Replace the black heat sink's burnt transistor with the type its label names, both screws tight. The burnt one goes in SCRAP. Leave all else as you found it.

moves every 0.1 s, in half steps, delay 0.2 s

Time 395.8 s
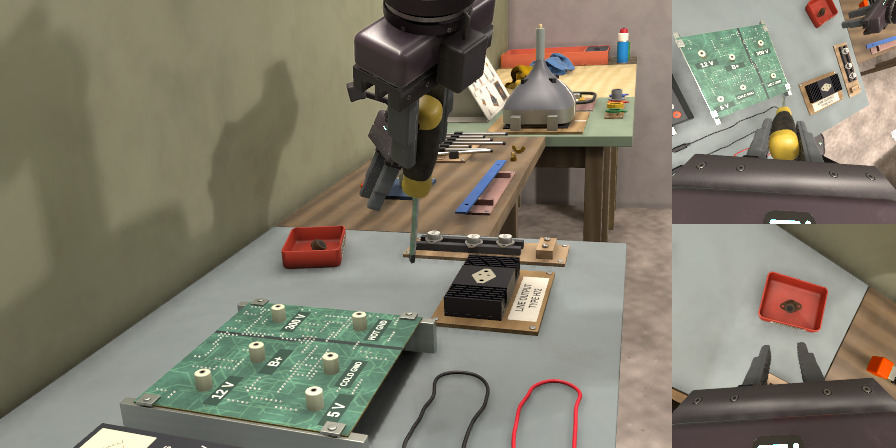C517 R513575526459591507474481595034e597472554 L519530409497586550572467561030e578463324

R594510484510442466500e506490503
R593508486507442466500e501502501
R589508485505442469500e504506504
R579512486501448473500e500504500
R563516491499458477500
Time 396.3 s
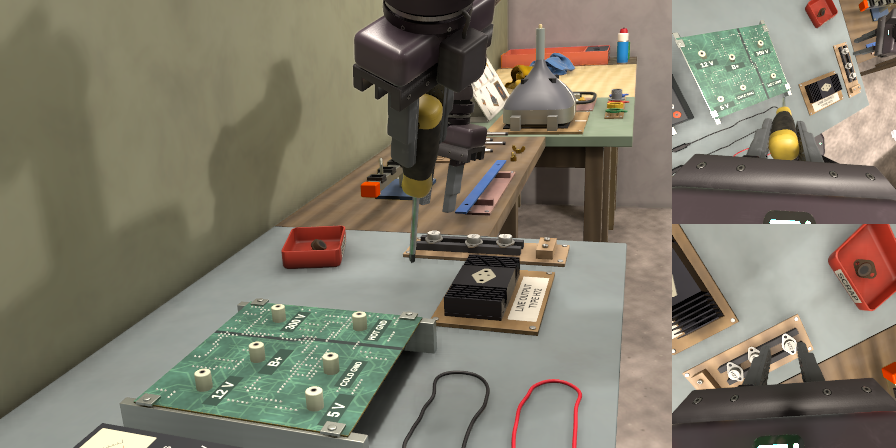C517 R538577521487599502423488563034e600471557 L519529409497586550572467561030e578463324

R538520495498476487500
R517526497500490494500
R506520500
hold
hold
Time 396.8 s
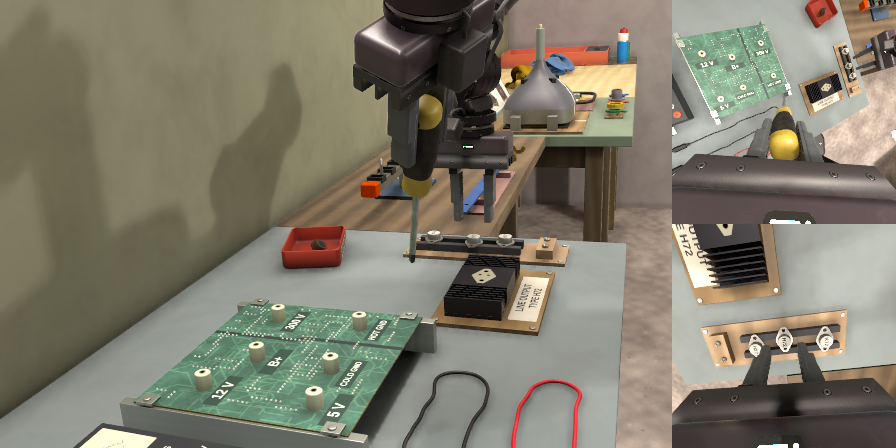C517 R550583519500600500408500540034e600473556 L519530409497587550572467561030e578463324

hold
R501514501
R500530500
R500532500e493530496 Le494498503
R503526500e497528497
R504514501e497514497
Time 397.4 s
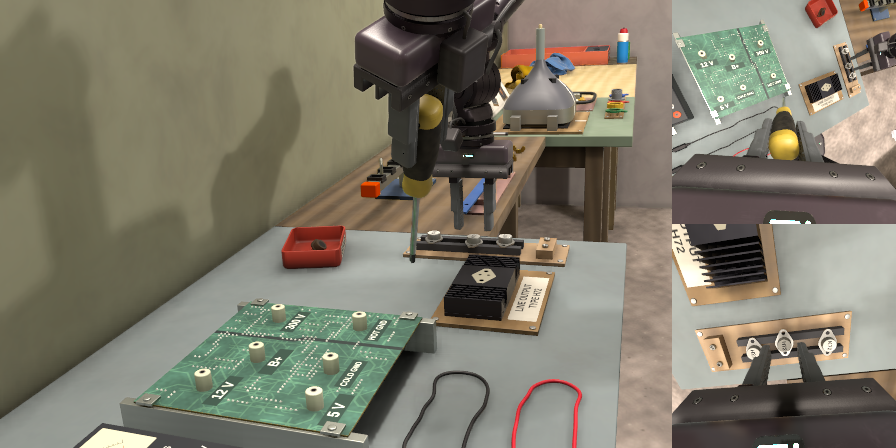C517 R550587519500600500408500540034e599475556 L519530409497586550572467561030e578463324

Re499506499
hold
R503500500500500500466
hold
hold
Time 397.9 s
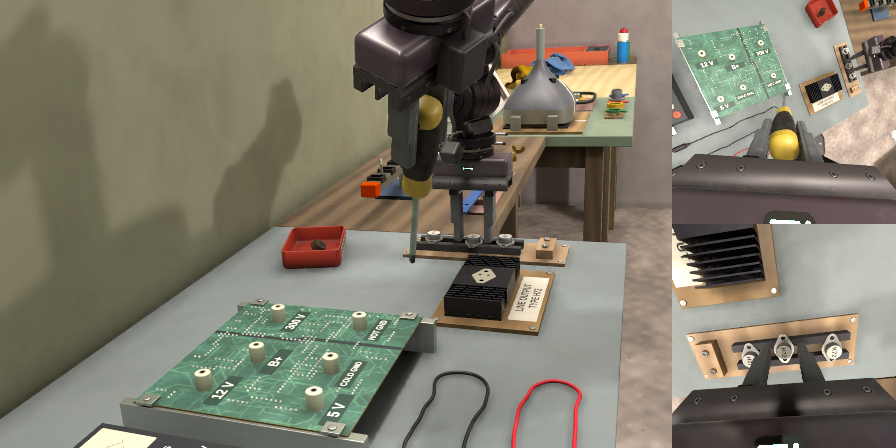C517 R550590519500600500408500540034e599478556 L519530409497586550572467561030e578464324

hold
hold
hold
hold
hold
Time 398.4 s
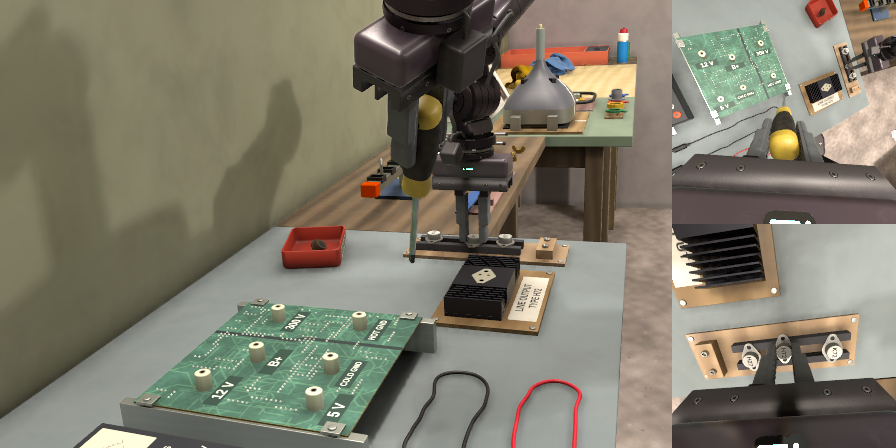C517 R550590519500600500408500540018e599478556 L519530409497586550572467561030e578464324

R503488500
R503476500
R501464501
R500454494
R498454465
R495460429500498500500
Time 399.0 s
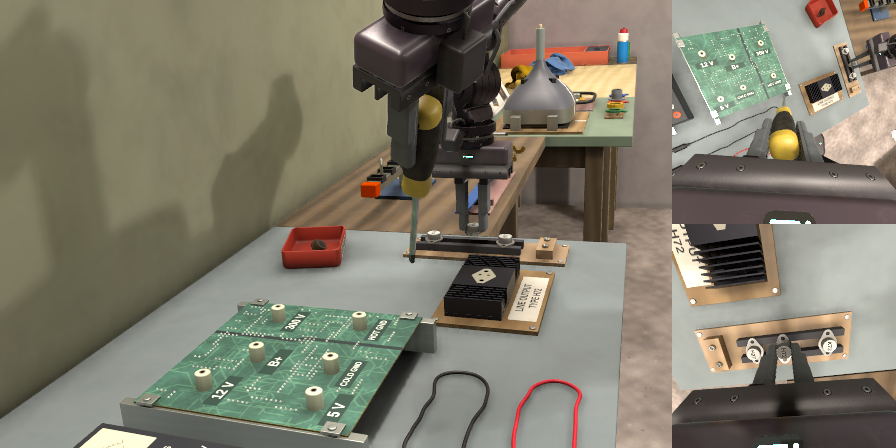C517 R550583519500600500408500540018e600475557 L519530409497587550572467561030e578464324

R493476405
R491490393500498500500
R491498387500496500500e434508436
R491500390e437508430
R494508407499498501500e448512435
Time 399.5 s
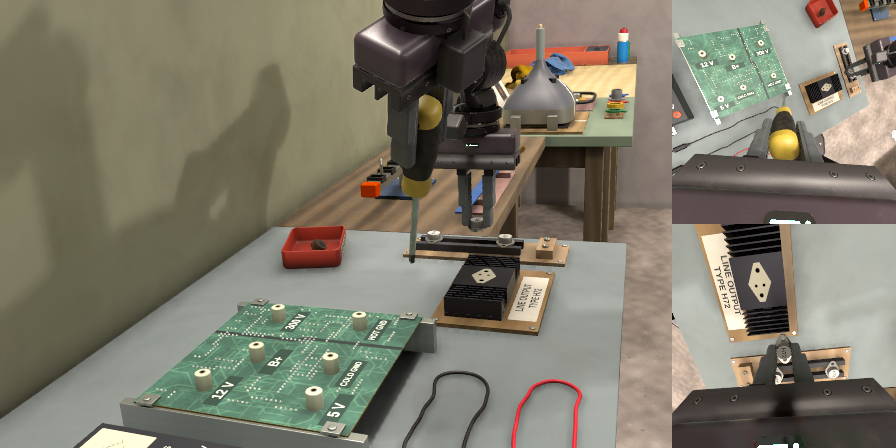C517 R547578496500600500408500538018e591475549 L519530409497587550572467561030e578464324

R496518431
R498524465
R501526490
R504516501
hold
